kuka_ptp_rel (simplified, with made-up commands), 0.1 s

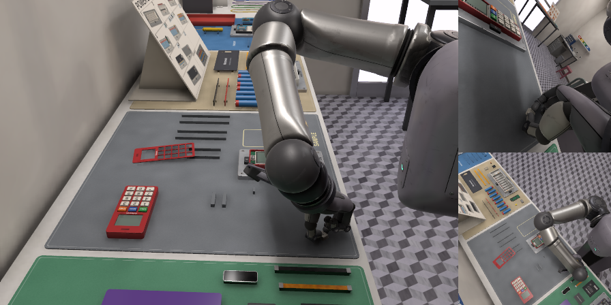R joints 101 5 70 120 121 89 53, 221 18 3, 0 1 -100, -60 -80 -1, 2, tips 15 28 91, 15 48 92, 6 37 59, -8 34 53. Torso joints 726. Base. Camera 199 576 473, 27 -82 -50, -95 -31 -1

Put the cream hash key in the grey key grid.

PTP_REL {A1 1.32, A2 3.29, A3 0.81, A4 1.92, A5 1.21, A6 0.14, A7 0.28}
GRIP(0.0)
SET_ring({ring_x 0.0, ring_y 0.1, ring_z -1.3})
